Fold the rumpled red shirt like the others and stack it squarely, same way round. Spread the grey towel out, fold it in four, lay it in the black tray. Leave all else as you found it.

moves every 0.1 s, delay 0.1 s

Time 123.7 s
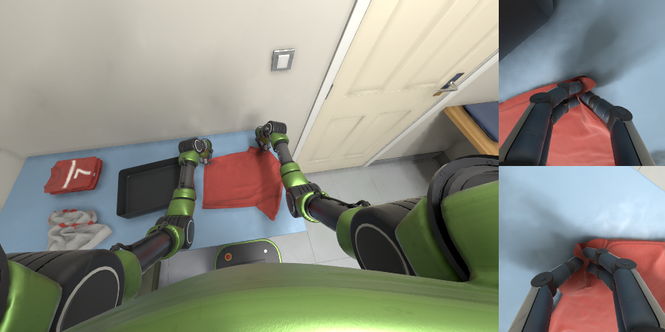C563 R520715389500600501566501425000t500495646i512510646m488509646e548648291 L448716370500600501537499593000t500505646i512492647m488492647e445652266 E492562

R502479487504500501500 L500487493504500500500
R503480484505500501500 L501488492505500501500
R503482482505500501500 L501490490505500501500
R504484480506500501500 L501490489506500501500
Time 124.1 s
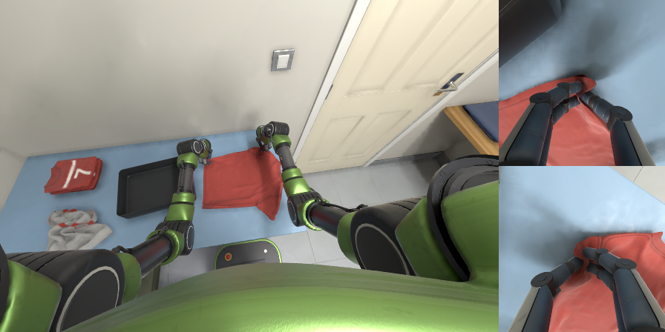C563 R520708385499600506566506425000t500495646i512510646m488509646e549651283 L448713368499600506537495593000t500505646i512492647m488492647e445653262 E492562

R504486478506500500500 L501492488506500501500
R504488477507500501500 L501493488507500501500
R504490476507500501500 L501495487507500501500
R504492475507500501500 L501495488508500501500
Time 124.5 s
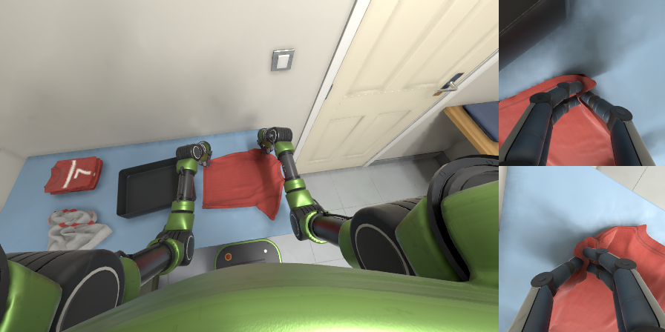C563 R521704379498599514566512426000t500495646i512510646m488509646e551654273 L448710365498599513537488592000t500505646i512492647m488493647e446655254 E492562

R504495475507500501500 L501497487508500501500
R504498474508500501500 L501498487508500501500
R505500474508500501500 L501500486507500501500
R505502474508500501500 L501500487508500501500
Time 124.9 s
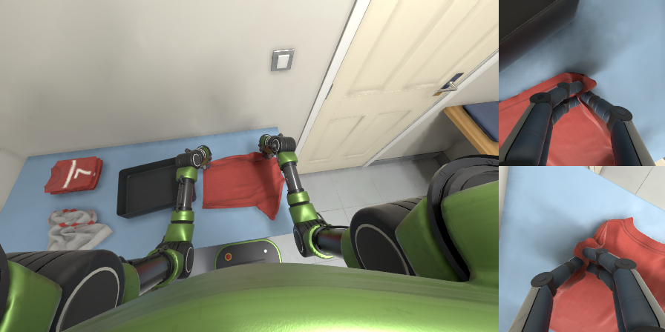C563 R523703372497598521566518427000t500495646i512510646m488509646e553656264 L448710362497598521537482591000t500505646i512492647m488493647e446656248 E492562

R505503475507500501500 L501502486508500501500
R504505475507500501500 L501503486508500501500
R504508476507500501500 L501504487507500501500
R504512478507500501500 L501506488506500501500
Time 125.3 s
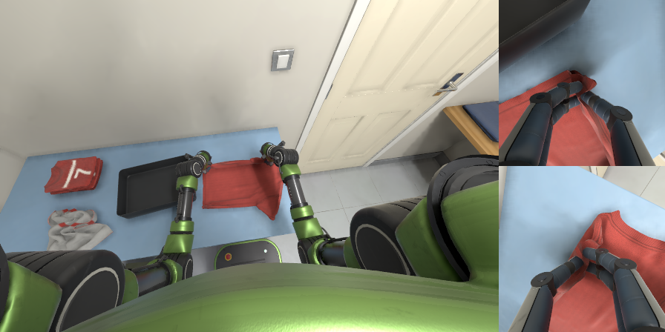C563 R524705364496595530565525429000t500495646i512510646m488509646e556657250 L449710357496595530537474589000t500505646i512492647m488493647e446657239 E492562

R503516481506500501500 L501508490506500501500
R503518484505500501500 L501510492505500501500
R502519487 L501510493504500501500
R502517491503500500500 L500510495
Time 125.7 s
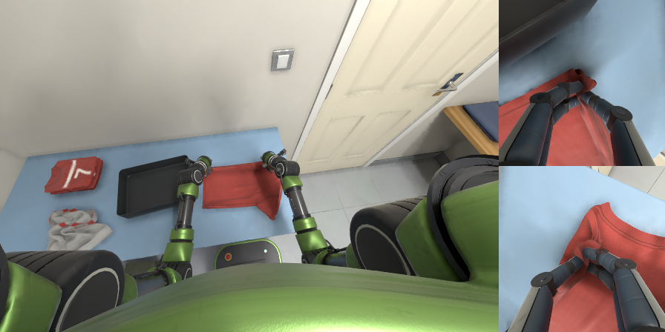C563 R525710359495593535565530430000t500495646i512509646m488509646e558657242 L449713355495593535538469587000t500505646i512492647m488493647e446657234 E492562

R501514494 L500508497502500500500
R500510497 L500506498
R500506498
hold
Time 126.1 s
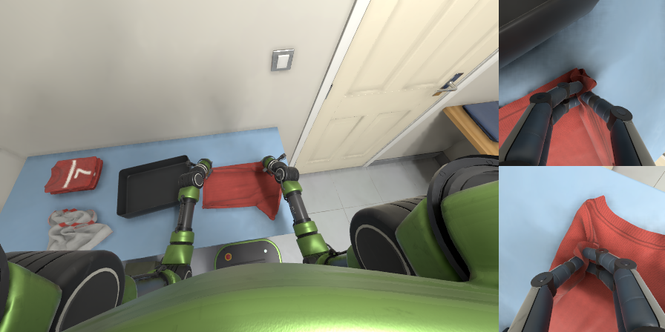C563 R525714357495593537565531431000t500495646i512509646m488509646e558657241 L449716354495593537538468587000t500505646i512492647m488493647e446657233 E492562

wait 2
R500498500 L500498500
R500495501 L500496501
R499492504 L499494504
R499491506 L499493506
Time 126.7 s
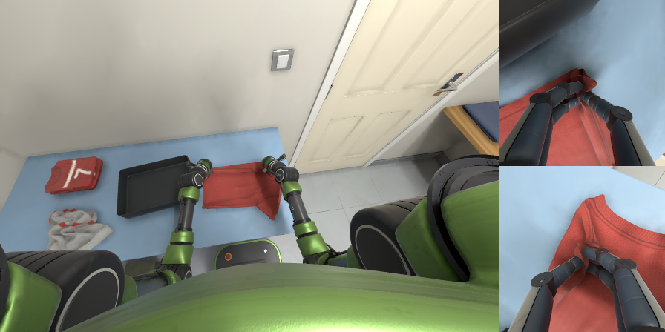C563 R525714358495593537565531431000t500495646i512509646m488509646e558657241 L449715355495593537538468587000t500505646i512492647m488493647e446657233 E492562

R499495508 L499495508
R499500508 L499499508
R499504506 L499503506
R499505503 L499504504
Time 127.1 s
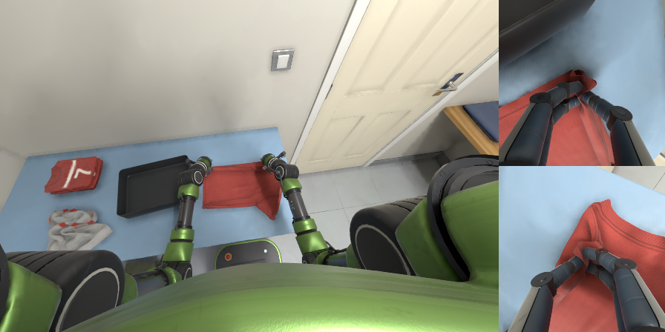C563 R525713360495593537565531431000t500495646i512509646m488509646e557657244 L448714357495593537538468587000t500505646i512492647m488493647e446657236 E492562

R500504501 L500503501
hold
hold
L500500499
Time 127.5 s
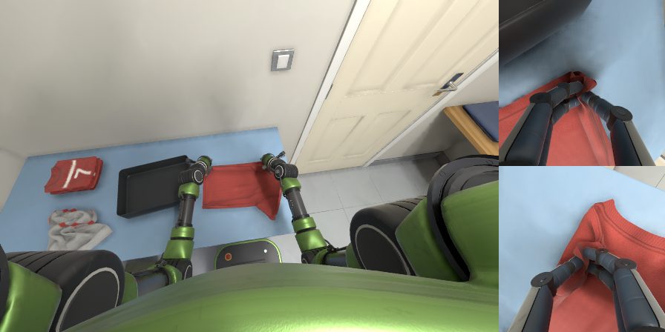C563 R525714361495593537565531431000t500495646i512509646m488509646e557657244 L448715358495593537538468587000t500505646i512492647m488493646e446657237 E492562

hold
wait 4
R500499496498499500500t500529481i500477489m500478489 L501499496498500500500t500470480i500523488m500522488
R501499494496499500500t500514490i500490494m500490494 L501500493496500500500t500485489i500510494m500509494
R501499492494499500500t500489498i500509499m500509499 L501499491494500500500t500510498i500490499m500489499
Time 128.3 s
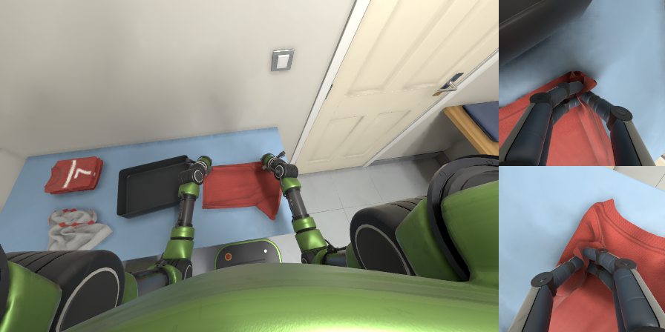C563 R525714360495594535566530431000t500495646i512510646m488509646e557657244 L448715357495593535538469587000t500506646i512492647m488493646e446657236 E492562

R502499492493500499500t500475500i500520500m500520501 L501499490493500499500t500524499i500478500m500478500
R501499491493500499500t500473501i500522501m500522502 L501499491492500499500t500528501i500476501m500476501
R502499491492500499500t500482501i500514501m500515501 L501499491492500499500t500519501i500484501m500485501
R501499491492500499500t500494500m500506500 L501500491492500499500t500506500i500494500m500494500
